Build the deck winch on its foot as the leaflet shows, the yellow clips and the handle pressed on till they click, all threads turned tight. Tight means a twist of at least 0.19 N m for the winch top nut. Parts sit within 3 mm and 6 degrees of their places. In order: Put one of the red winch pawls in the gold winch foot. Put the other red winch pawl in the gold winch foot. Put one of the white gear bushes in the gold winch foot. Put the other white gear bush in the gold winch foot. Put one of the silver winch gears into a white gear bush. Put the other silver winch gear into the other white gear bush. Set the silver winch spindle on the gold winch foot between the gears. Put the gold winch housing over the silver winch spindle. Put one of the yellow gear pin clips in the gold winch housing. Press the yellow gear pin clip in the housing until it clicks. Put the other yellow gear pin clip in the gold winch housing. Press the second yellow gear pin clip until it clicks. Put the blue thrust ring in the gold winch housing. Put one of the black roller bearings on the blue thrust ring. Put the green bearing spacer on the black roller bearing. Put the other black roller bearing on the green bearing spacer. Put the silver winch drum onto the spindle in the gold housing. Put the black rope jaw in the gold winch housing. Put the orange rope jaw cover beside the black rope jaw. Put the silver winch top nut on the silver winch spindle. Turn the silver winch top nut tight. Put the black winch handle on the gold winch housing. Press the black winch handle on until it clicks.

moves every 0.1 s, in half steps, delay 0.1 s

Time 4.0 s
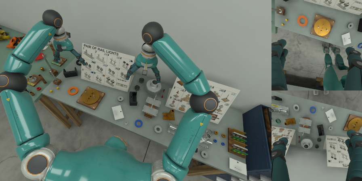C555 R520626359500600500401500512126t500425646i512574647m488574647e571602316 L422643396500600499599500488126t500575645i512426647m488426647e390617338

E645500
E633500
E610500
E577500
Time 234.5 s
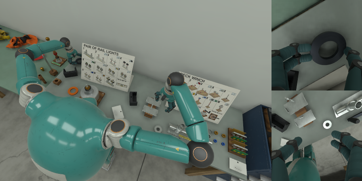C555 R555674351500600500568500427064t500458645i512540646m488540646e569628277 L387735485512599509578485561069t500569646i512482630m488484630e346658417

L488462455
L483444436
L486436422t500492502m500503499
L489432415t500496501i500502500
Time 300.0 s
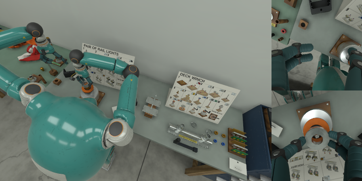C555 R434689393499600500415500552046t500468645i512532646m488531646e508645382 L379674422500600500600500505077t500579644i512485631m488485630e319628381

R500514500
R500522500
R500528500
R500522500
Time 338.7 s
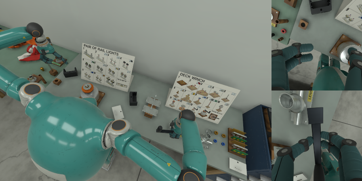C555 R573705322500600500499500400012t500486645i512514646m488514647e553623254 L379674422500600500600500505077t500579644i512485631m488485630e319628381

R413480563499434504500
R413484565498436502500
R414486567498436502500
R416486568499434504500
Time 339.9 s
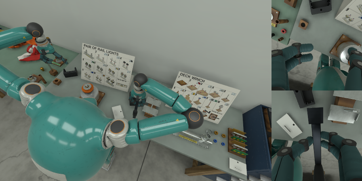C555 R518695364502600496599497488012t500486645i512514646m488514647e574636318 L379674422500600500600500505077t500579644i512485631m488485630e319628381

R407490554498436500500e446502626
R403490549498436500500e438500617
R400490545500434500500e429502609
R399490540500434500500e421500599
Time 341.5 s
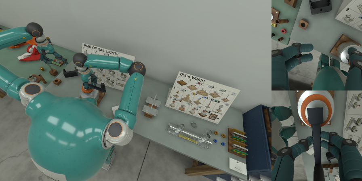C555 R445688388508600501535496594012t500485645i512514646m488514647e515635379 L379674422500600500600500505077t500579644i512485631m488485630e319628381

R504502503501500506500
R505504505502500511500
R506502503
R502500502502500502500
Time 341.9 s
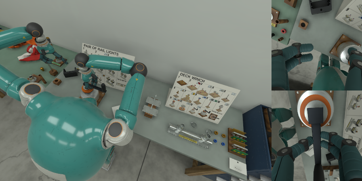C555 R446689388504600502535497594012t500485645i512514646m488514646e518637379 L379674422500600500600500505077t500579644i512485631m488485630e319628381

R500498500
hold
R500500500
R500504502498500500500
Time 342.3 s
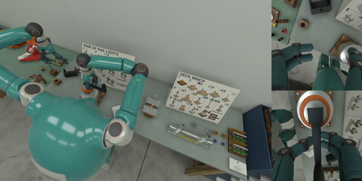C555 R446689388503600502535497594012t500485645i512514646m488514647e519637378 L379674422500600500600500505077t500579644i512485631m488485630e319628381

R498506502496500497500
R498508500
R498508500
R500508500
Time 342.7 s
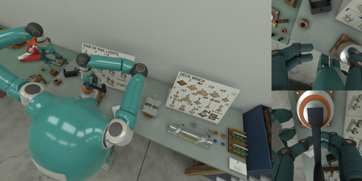C555 R446690389504600501535498594012t500485645i512514646m488514646e518638379 L379674422500600500600500505077t500579644i512485631m488485630e319628381

hold
R500502498
hold
R500500500
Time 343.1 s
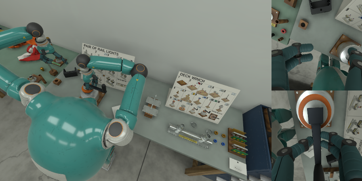C555 R446691389504600501535498594012t500485645i512514646m488514646e518638379 L379674422500600500600500505077t500579644i512485631m488485630e319628381

hold
hold
R500504500
R500506500
R500506500
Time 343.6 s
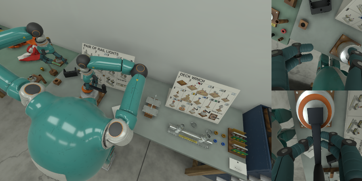C555 R446692389504600501535498594012t500485645i512514646m488514647e518638379 L379674422500600500600500505077t500579644i512485631m488485630e319628381

R500504500
hold
hold
R500500500500502500500
R500500500500504500500
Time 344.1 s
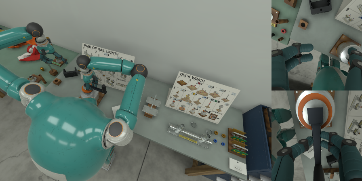C555 R446693389504600501535498594012t500485645i512514646m488514646e518639379 L379674422500600500600500505077t500579644i512485631m488485630e319628381

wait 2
Rt500518492i500485494m500483493
Rt500506498i500495498m500494498
Rt500499500i500501500m500501500
Rt500498500i500502500m500502500
Rt500497500i500503500m500503500
Rt500496500i500504500m500504500
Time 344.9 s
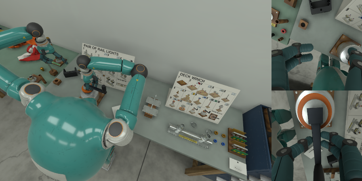C555 R446693389504600501537498593016t500483645i512516646m488516647e518639379 L379674422500600500600500505077t500579644i512485631m488485630e319628381

Rt500494500i500506500m500506500
Ri500504500
hold
hold
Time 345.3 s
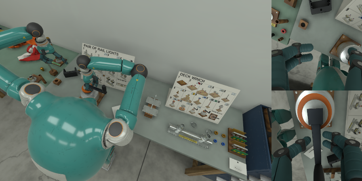C555 R446693389504600501537498593026t500478645i512521646m488521647e518639379 L379674422500600500600500505077t500579644i512485631m488485630e319628381

R498498500i500501500
R495482503
R488466512500500502500
R475470526499500504500
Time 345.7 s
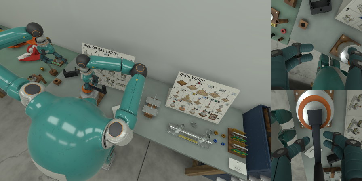C555 R445690389504600501537498593029t500476645i512522646m488523647e518638379 L379674422500600500600500505077t500579644i512485631m488485630e319628381

R462482540499502504500
R460496539499502504500
R467504533
R485510517
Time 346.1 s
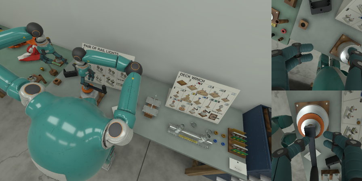C555 R438687396501600500537500593029t500476645i512522646m488523647e511637380 L379674422500600500600500505077t500579644i512485631m488485630e319628381

R495510505
R500510500
R500514500
R502516500t500499501
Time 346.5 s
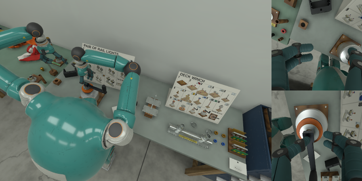C555 R436688398500600500538500593028t500477645i512522646m488523647e509638381 L379674422500600500600500505077t500579644i512485631m488485630e319628381

R502520500
R504524501t500497502
R504526501
R504526503
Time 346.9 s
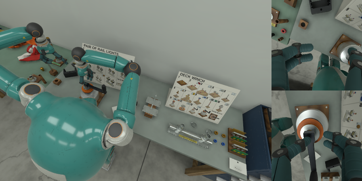C555 R436689398500600499537501593026t500479644i512522646m488523647e509638381 L379674422500600500600500505077t500579644i512485631m488485630e319628381

R504526503502500498500t500495503
hold
Rt500494504
hold
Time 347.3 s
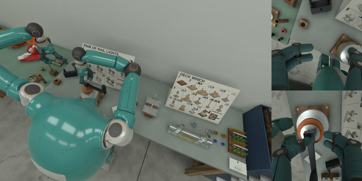C555 R436689398499600499537502593026t500479644i512522646m488523647e509639381 L379674422500600500600500505077t500579644i512485631m488485630e319628381

Rt500493504
hold
hold
R504518501
R504510501
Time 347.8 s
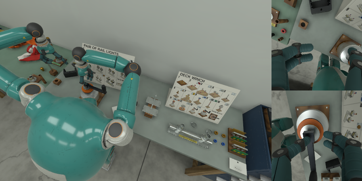C555 R436689398499600499537502593028t500478645i512522646m488523647e509639381 L379674422500600500600500505077t500579644i512485631m488485630e319628381

R502502500t500494503
R502494500
R500488498
R500482498t500499500
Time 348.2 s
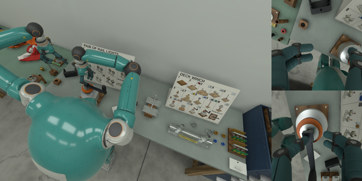C555 R436688398500600499537501593033t500473648i512522646m488523647e509638381 L379674422500600500600500505077t500579644i512485631m488485630e319628381

Rt500503498
Rt500504498
hold
Rt500502499
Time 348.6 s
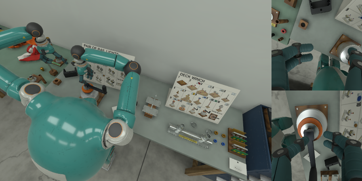C555 R436686398500600500537500593030t500475646i512522646m488523647e509636381 L379674422500600500600500505077t500579644i512485631m488485630e319628381

R500496500t500497500i500504501m500504500
R504474499500502500500t500488500i500512501m500512500
R511448496500508500500t500480500i500520501m500520500e508464489
R533432488500524500500i500517500
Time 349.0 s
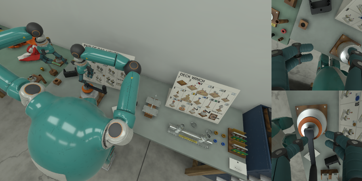C555 R437682398500600500539499592042t500469646i512529647m488529647e509635380 L379674422500600500600500505077t500579644i512485631m488485630e319628381

R555430478500540500500
R577448468498550500500
R592468462498552502500
R599484461498552502500
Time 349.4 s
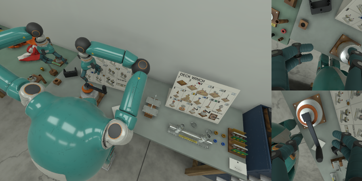C555 R450669392500600500564499577069t500456646i512543647m488543647e519626375 L379674422500600500600500505077t500579644i512485631m488485630e319628381

R599492459500552500500
R599498459500552498500e593490440
R601500460498550500500e590494431
R601502460498550500500e588498423
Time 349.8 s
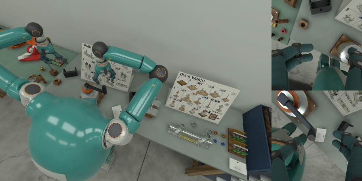C555 R471667384500600501588499547070t500456646i512543647m488543647e540624364 L379674422500600500600500505077t500579644i512485631m488485630e319628381

R601502460498552500500e581498415
R601504460498552500500
R599504459498552500500
R599502459500550500500
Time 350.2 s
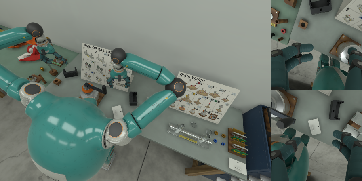C555 R493668375500600500599500510070t500456646i512543647m488543647e558624346 L379674422500600500600500505077t500579644i512485631m488485630e319628381

R601504460500550500500
R601504460498552500500
R601504460498552498500e530502383
R601502460498550498500
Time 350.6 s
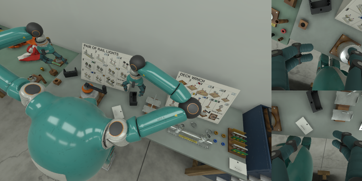C555 R515669367500600500596500472070t500456646i512543647m488543647e570626322 L379674422500600500600500505077t500579644i512485631m488485630e319628381

R601502460500550500500
R601502460500552500500
R601502460500550498500
R597506461498538498500
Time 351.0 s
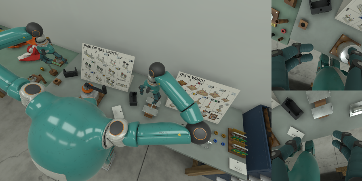C555 R536669358500600500579501438070t500456646i512543647m488543647e573628297 L379674422500600500600500505077t500579644i512485631m488485630e319628381

R590510464498524498500
R570520472500512498500
R546526480
R524518490
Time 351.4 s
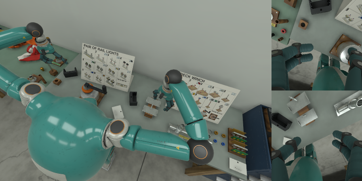C555 R553672351500600500567500426070t500456646i512543647m488543647e570628280 L379674422500600500600500505077t500579644i512485631m488485630e319628381

hold
hold
hold
hold
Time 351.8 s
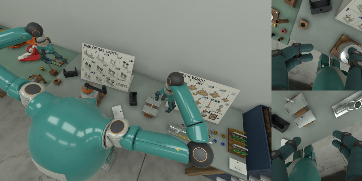C555 R555674350500600500568500426070t500456646i512543647m488543647e569628277 L379674422500600500600500505077t500579644i512485631m488485630e319628381

R500502500
hold
hold
hold
hold
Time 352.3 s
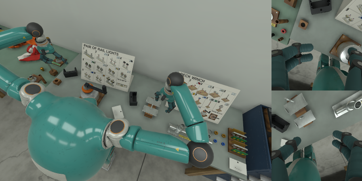C555 R555674350501600500568500426070t500456646i512543647m488543647e569628277 L379674422500600500600500505077t500579644i512485631m488485630e319628381

hold
hold
hold
hold
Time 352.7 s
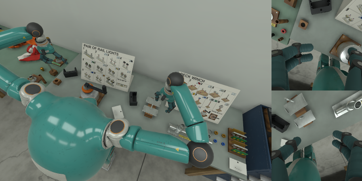C555 R555674350501600500568500426070t500456646i512543647m488543647e569628277 L379674422500600500600500505077t500579644i512485631m488485630e319628381

hold
hold
hold
hold
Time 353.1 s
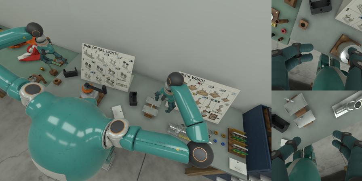C555 R555674350501600500568500426070t500456646i512543647m488543647e569628277 L379674422500600500600500505077t500579644i512485631m488485630e319628381

done
